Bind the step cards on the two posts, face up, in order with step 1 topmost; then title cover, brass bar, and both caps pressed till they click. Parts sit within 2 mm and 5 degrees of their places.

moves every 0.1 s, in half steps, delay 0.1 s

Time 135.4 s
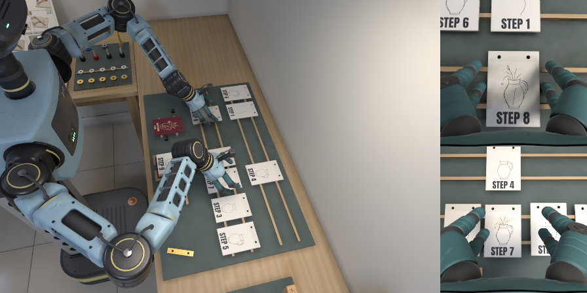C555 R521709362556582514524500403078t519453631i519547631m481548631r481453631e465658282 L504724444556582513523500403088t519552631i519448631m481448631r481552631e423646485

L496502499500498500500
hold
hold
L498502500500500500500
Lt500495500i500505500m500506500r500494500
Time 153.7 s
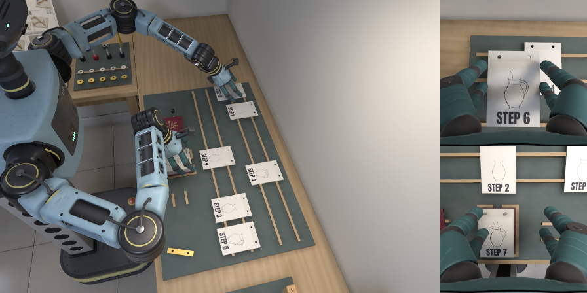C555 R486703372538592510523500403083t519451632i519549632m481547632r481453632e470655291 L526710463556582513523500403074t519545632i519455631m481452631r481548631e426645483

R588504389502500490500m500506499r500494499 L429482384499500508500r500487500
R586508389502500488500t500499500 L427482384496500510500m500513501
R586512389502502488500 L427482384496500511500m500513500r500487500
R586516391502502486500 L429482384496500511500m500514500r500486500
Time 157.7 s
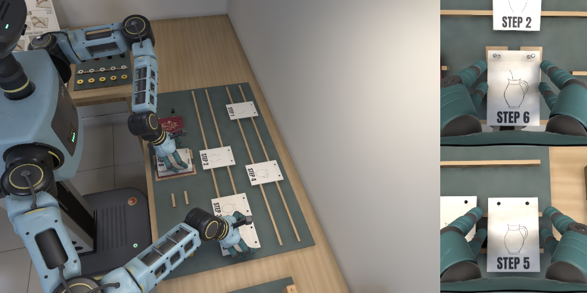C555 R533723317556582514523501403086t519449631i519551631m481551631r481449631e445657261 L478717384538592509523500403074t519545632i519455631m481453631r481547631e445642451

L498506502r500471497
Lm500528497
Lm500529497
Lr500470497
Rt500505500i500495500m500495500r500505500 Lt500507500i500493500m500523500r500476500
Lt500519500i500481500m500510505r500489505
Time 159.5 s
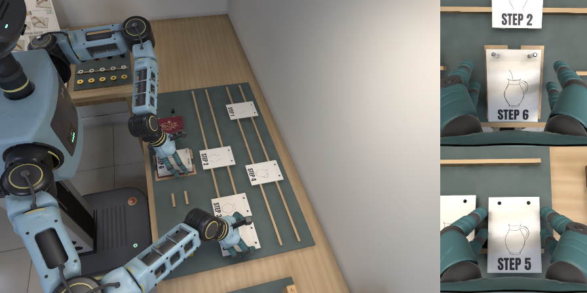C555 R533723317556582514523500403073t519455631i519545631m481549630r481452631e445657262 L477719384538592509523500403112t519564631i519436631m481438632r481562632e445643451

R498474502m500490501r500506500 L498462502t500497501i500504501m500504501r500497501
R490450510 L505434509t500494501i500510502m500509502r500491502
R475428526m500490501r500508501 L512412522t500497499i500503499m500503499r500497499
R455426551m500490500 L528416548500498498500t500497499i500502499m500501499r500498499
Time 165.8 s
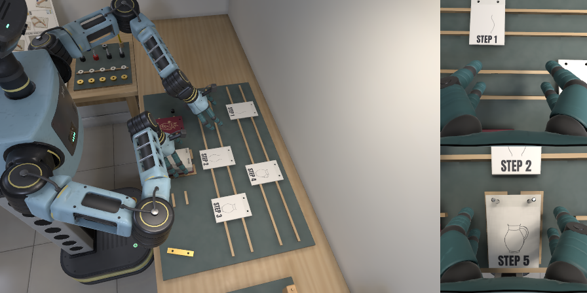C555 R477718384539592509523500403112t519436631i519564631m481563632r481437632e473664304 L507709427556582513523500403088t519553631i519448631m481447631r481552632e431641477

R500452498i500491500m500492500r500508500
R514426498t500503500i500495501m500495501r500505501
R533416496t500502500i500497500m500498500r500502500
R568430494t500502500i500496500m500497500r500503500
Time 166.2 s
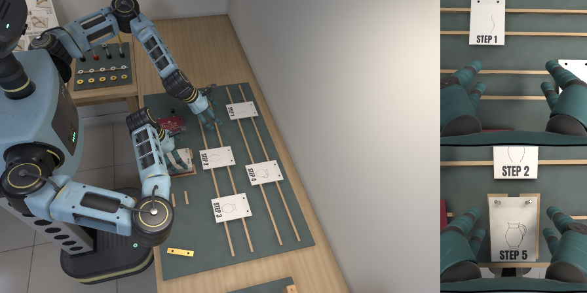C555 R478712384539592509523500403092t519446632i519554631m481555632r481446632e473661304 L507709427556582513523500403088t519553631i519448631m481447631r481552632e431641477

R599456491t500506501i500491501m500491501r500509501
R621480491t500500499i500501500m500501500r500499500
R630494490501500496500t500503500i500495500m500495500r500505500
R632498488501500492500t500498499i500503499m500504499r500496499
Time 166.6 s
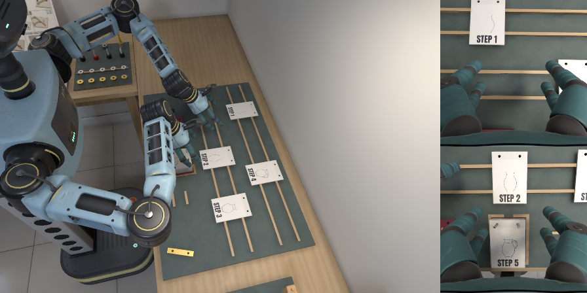C555 R492703383538592509523500403084t519449632i519549632m481550632r481451632e473657302 L507709427556582513523500403088t519553631i519448631m481447631r481552632e431641477

R632500488502500488500t500502501i500496500m500497500r500504500
R630500486504500487500t500499500i500504499m500502499r500497499
R630502486504500487500
R630508486502500486500
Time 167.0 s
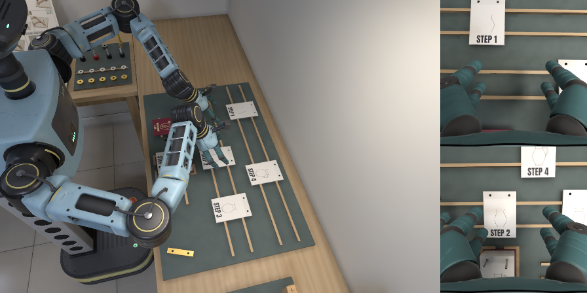C555 R514703381542590510523500403084t519449632i519549632m481550632r481451632e473656301 L507709427556582513523500403088t519553631i519448631m481447631r481552632e431641477

R632514488503500484500
R630522490503500484500
R626530489503500484500
R617538490502498486500
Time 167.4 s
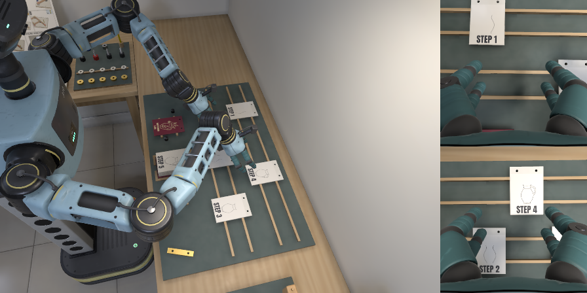C555 R537705379548587511523500403088t519448631i519552631m481552631r481448631e474657305 L507709427556582513523500403088t519553631i519448631m481447631r481552632e431641477

R607546490502498486500
R576550493502500486500
R543552495502500488500
R517538497
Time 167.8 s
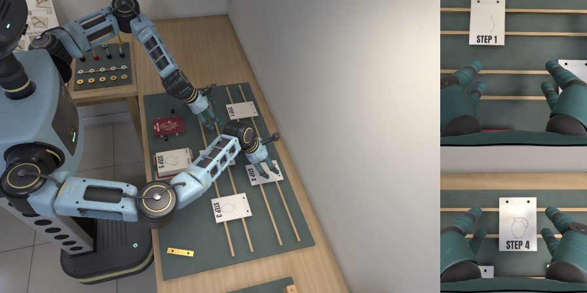C555 R556712378553584513523500403088t519448631i519552631m481552631r481448631e475660314 L507709427556582513523500403088t519553631i519448631m481447631r481552632e430641477

hold
hold
hold
hold
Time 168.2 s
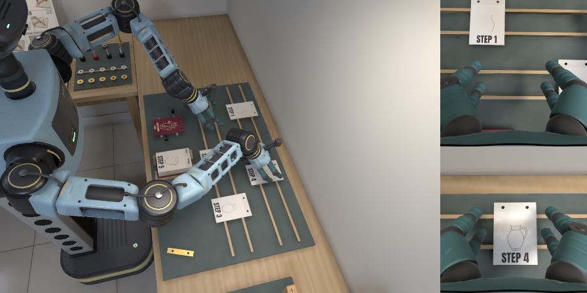C555 R558716377556582513523500403088t519448631i519552631m481552631r481448631e474662315 L507709427556582513523500403088t519553631i519448631m481447631r481552632e430641477

hold
R496514497
R497530495
R497540495
R497540495
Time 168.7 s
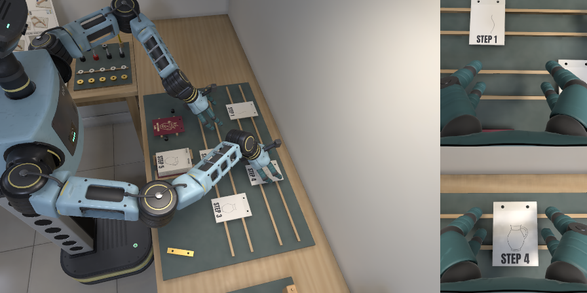C555 R558718377556582513523500403088t519448631i519552631m481552631r481448631e474663315 L507709427556582513523500403088t519553631i519448631m481447631r481552632e430641477

R496526497
hold
hold
Rt500504500i500495500m500495500r500505500
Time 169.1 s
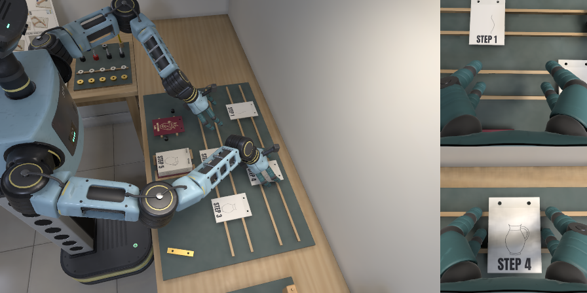C555 R558723377556582514523500403088t519448631i519552631m481552631r481448631e474665316 L507709427556582513523500403088t519553631i519448631m481447631r481552632e430641477

hold
Rt500504500i500495500
Rt500504500i500496500m500495500r500505500
Rt500502500i500496501m500495501r500505501
Rt500505500i500490501m500489501r500511501
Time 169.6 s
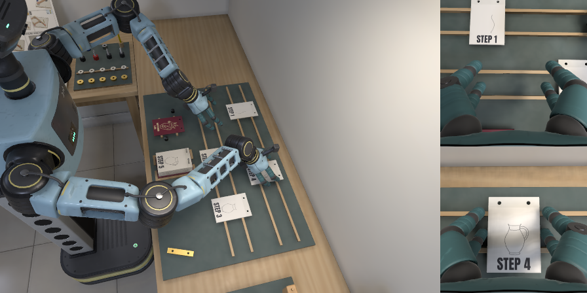C555 R558723377556582513523500403079t519453631i519547631m481550631r481450631e474666316 L507709427556582513523500403088t519553631i519448631m481447631r481552632e431641477

Rt500508500i500485500m500484501r500516501
Rt500508500m500484500r500516500
R498500498t500498500i500505499m500497500r500503500
R498482498m500497500r500504500
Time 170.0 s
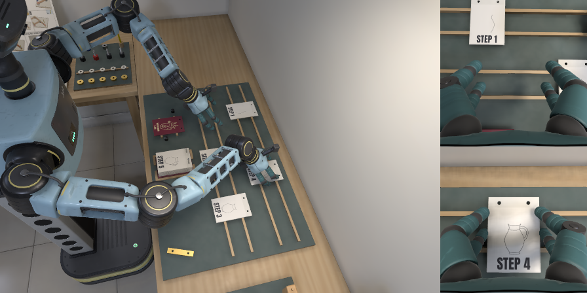C555 R558723377556582513523500403059t519460631i519535632m481548631r481452631e474666316 L507709427556582513523500403088t519553631i519448631m481447631r481552632e431641477

R494460499m500496500
R471434501m500495500r500505500
R442422504m500494500r500506500
R408430506
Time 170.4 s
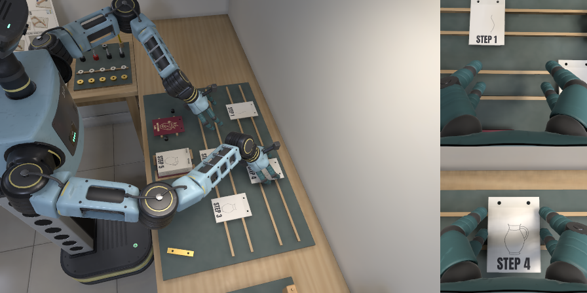C555 R557718377556582514524500403072t519455631i519544631m481548631r481452631e474663314 L507709427555582513523500403088t519553631i519448631m481447631r481552632e430641477

R383446508500502502500m500493500r500507500
R366462509499502508500r500508500
R360466510498500512500m500492500e494480462
R360470512498500514500m500491500r500509500
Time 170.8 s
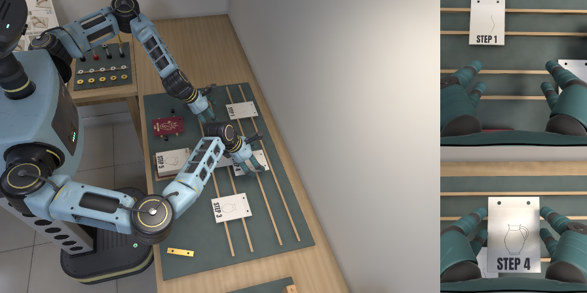C555 R540709378556582513523500403073t519455631i519544631m481548631r481452631e473660303 L507709427556582513523500403088t519553631i519448631m481447631r481552632e430641477

R358472512495500515500
R358480512495500515500m500490500r500509500
R356486512495500515500r500510500
R356494512497500516500m500489501
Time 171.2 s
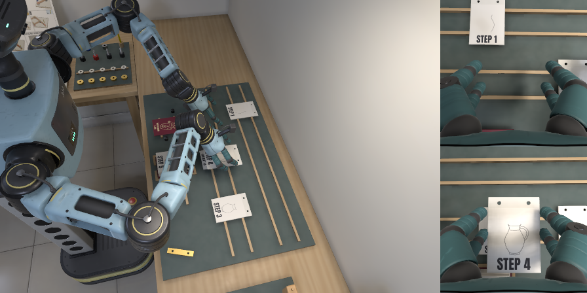C555 R516704380550586512523500403073t519455631i519544631m481548631r481452631e472657299 L507709427556582513523500403088t519553631i519448631m481447631r481552632e431641477

R356498512497500516500r500511501
R360500512495500515500m500488501r500512501
R366502511496500513500
R393512510496500511500m500487500r500513500
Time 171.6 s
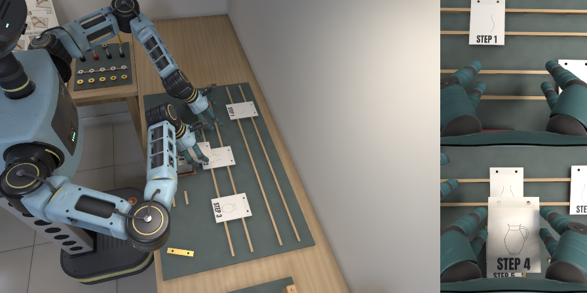C555 R493703382543590511523501403073t519455631i519544631m481548631r481452631e473657300 L507709427556582513523500403088t519553631i519448631m481447631r481552632e431641477

R424522507
R459520503m500486500r500514500
R482512501
Rm500485500r500514500
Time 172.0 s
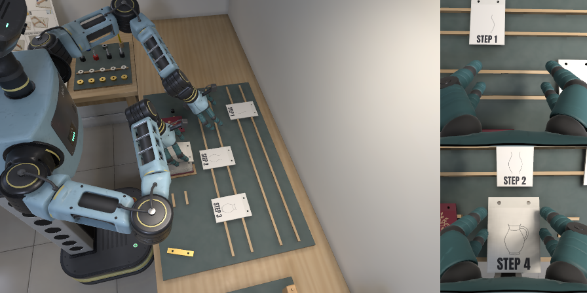C555 R478706384539592509523500403073t519455631i519544631m481548631r481452631e473659304 L507709427556582513523500403088t519553631i519448631m481447631r481552632e431641477

R496500499r500515500
Rm500484500
Rr500516500
R498500500
R496502499m500483500r500517500
R496510499
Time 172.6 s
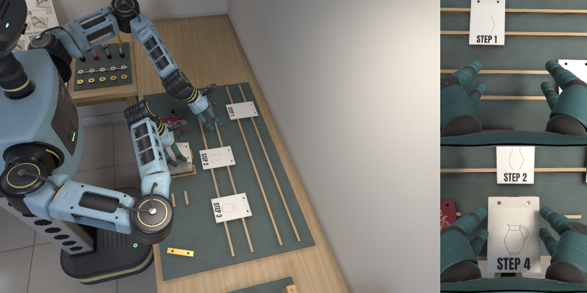C555 R478707384538592509523500403073t519455631i519544631m481548631r481452631e473660304 L507709427556582513523500403088t519553631i519448631m481447631r481552632e431641477

R496520499m500482500r500518500
R496532499
R498544500m500481499
R498546500r500519500
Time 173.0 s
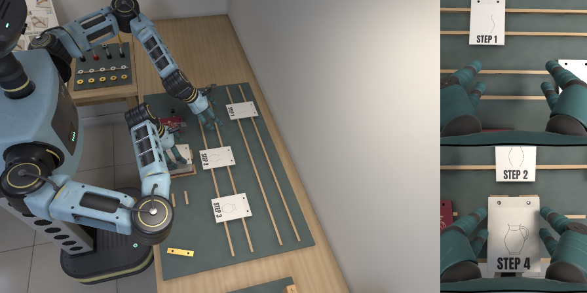C555 R477710384538592509523500403073t519455631i519544631m481548631r481453631e473661304 L507709427556582513523500403088t519553631i519448631m481447631r481552632e431641477

R498542500m500480499
R498530500r500520500
Rm500480499
R498506500r500521499
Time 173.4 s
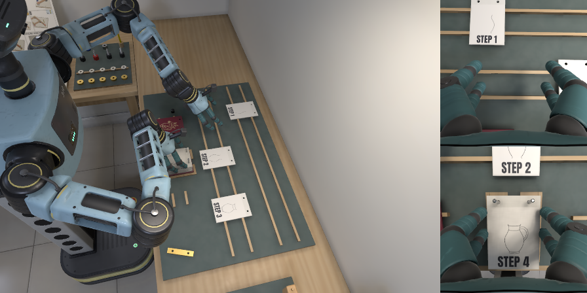C555 R477717384538592509523500403073t519455631i519544631m481547631r481452631e473664304 L507709427556582513523500403088t519553631i519448631m481447631r481552632e431641477

Rm500479499
Rr500522499
hold
Rt500493500i500507500m500485501r500516501
Rt500481500i500519500m500498505r500502505
Rm500502505r500499505
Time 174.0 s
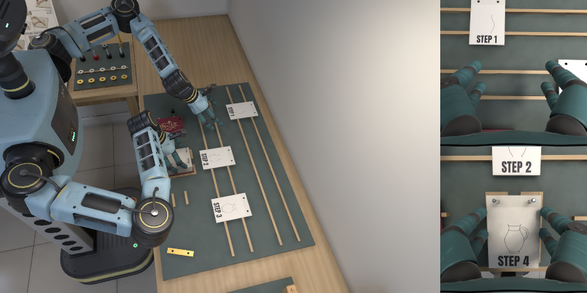C555 R477717384538592509523500403075t519454631i519545631m481547631r481453631e472665304 L507709427556582513523500403088t519553631i519448631m481447631r481552632e431641477

Rm500504504r500496504
Rm500506501r500494501
Rm500510498r500491498
Rm500511496r500489496
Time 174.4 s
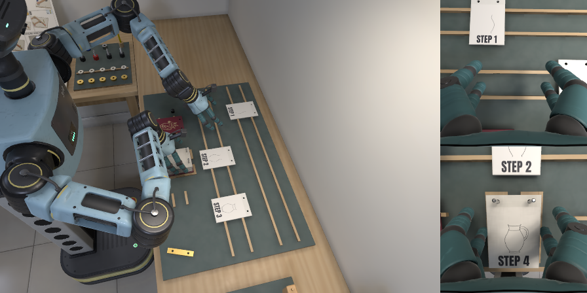C555 R477718384538592509523500403111t519436631i519563631m481552635r481448635e472665304 L507709427556582513523500403088t519553631i519448631m481447631r481552632e431641477

Rm500510496r500490496
hold
hold
R498474500t500511499i500489500m500490499r500510499
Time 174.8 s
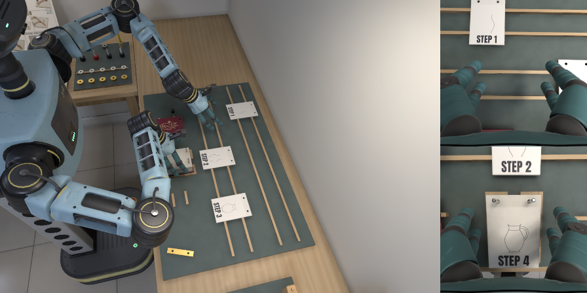C555 R477718384538592509523500403111t519436631i519564631m481562632r481438632e472665304 L507709427556582513523500403088t519553631i519448631m481447631r481552632e431641477

R501448496t500511500m500489500
R517422485t500504500i500497500m500498500r500502500
R536416468t500504501i500491501m500492501r500508501
R565436442t500501500i500498500m500498500r500502500
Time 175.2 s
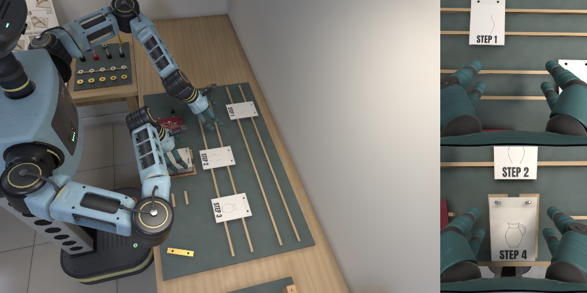C555 R478711383538592509523500403093t519445631i519555631m481555631r481445631e473662304 L507709427556582513523500403088t519553631i519448631m481447631r481552632e431641477

R588464424500500498500t500506500i500491501m500491501r500509501
R603488410501500492500t500508500i500489501m500489501r500512501
R607498407502500488500t500500499i500498500m500499500r500501500
R607502407502500486500i500504499m500504499r500496499
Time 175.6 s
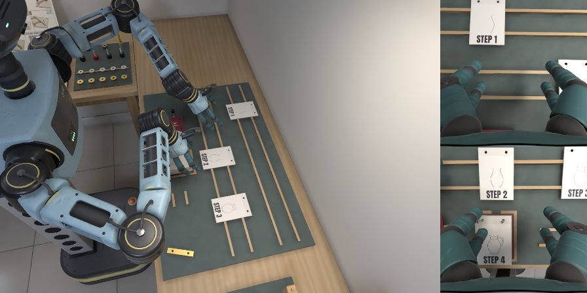C555 R491703372539592510523500403082t519450632i519548632m481549632r481451632e469657291 L507709427556582513523500403088t519553631i519448631m481447631r481552632e431641477

R606506407503502484500
R605516409503502484500m500504499
R603526410503502484500
R598540414503500484500e465506457
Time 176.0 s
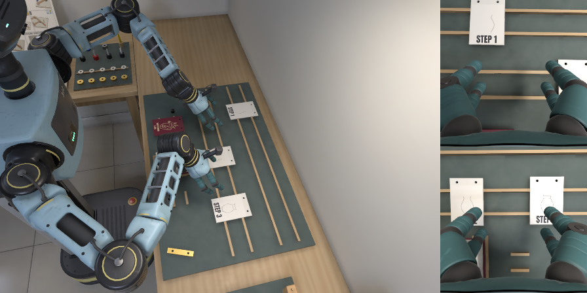C555 R509704357546588511523500403087t519448631i519551631m481552632r481449631e462657277 L507709427556582513523500403088t519553631i519448631m481447631r481552632e431641477

R589550420503500484500e471504467
R563556442503500484500e479508478
R536554466502500488500e488516490
R512540488501500492500
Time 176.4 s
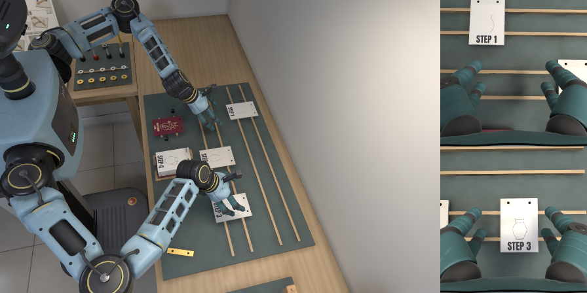C555 R525712343553584513523500403088t519447631i519552631m481552631r481448631e457657271 L507709427556582513523500403088t519553631i519448631m481447631r481552632e431641477

hold
hold
hold
hold
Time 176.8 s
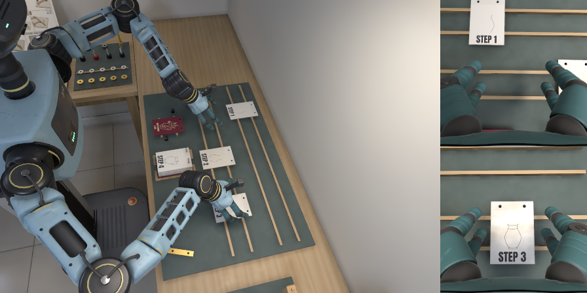C555 R527717342556582513523500403088t519447631i519552631m481552631r481448631e456659271 L507709427556582513523500403088t519553631i519448631m481447631r481552632e431641477

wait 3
R498498502
hold
hold
R499514504
R499528506
R499540504500502500500
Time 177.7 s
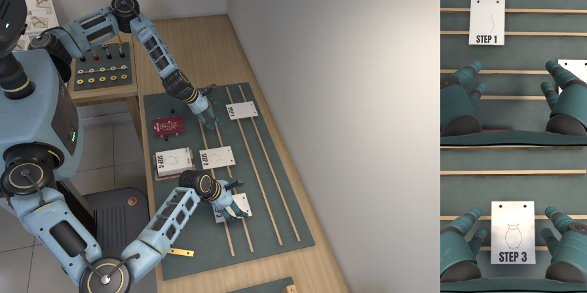C555 R527717342556582513523500403088t519447631i519552631m481552631r481448631e456660271 L507709427556582513523500403088t519553631i519448631m481447631r481552632e431641477

R500538502
R498526502
hold
hold
